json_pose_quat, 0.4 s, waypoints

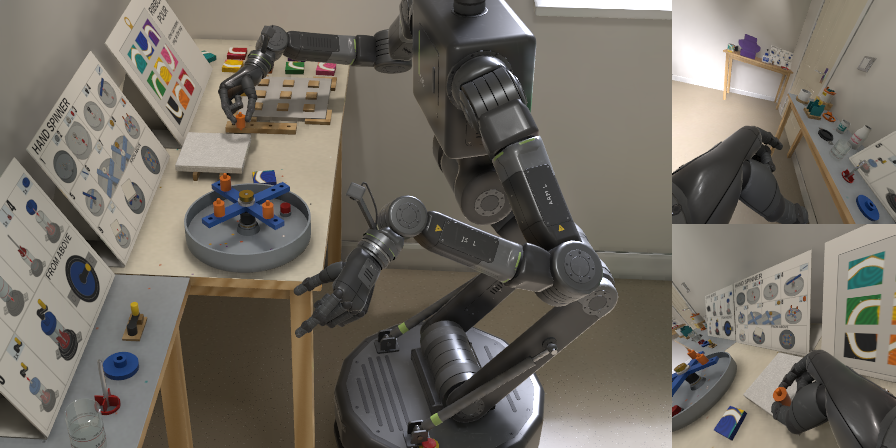R 436 -296 88, -3 82 -58, 100 4 0, 8, tips 15 31 124, 16 62 125, 7 45 63, -10 42 56, -22 41 51. L 411 497 165, 82 -10 -57, -12 -99 0, 60, tips 15 4 124, 15 -98 125, 6 -43 75, -10 -40 66, -21 -39 60. Base. Camera 571 1677 1162, -15 -81 -57, -98 18 0
{"right": {"position": [0.436, -0.296, 0.088], "rotation": [0.330, -0.616, -0.640, -0.320], "gripper": 0.008, "thumb": [0.015, 0.031, 0.124], "index": [0.016, 0.062, 0.125], "middle": [0.007, 0.045, 0.063], "ring": [-0.010, 0.042, 0.056], "little": [-0.022, 0.041, 0.051]}, "left": {"position": [0.411, 0.497, 0.165], "rotation": [0.027, 0.884, -0.055, 0.464], "gripper": 0.060, "thumb": [0.015, 0.004, 0.124], "index": [0.015, -0.098, 0.125], "middle": [0.006, -0.043, 0.075], "ring": [-0.010, -0.040, 0.066], "little": [-0.021, -0.039, 0.060]}, "base": [0.000, 0.000, 0.000]}

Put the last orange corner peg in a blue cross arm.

{"right": {"position": [0.422, -0.130, 0.123], "rotation": [0.355, -0.565, -0.685, -0.294], "gripper": 0.000, "thumb": [0.017, 0.044, 0.121], "index": [0.018, 0.049, 0.121], "ring": [-0.011, 0.042, 0.056], "little": [-0.021, 0.041, 0.051]}, "left": {"ring": [-0.010, -0.040, 0.067]}}
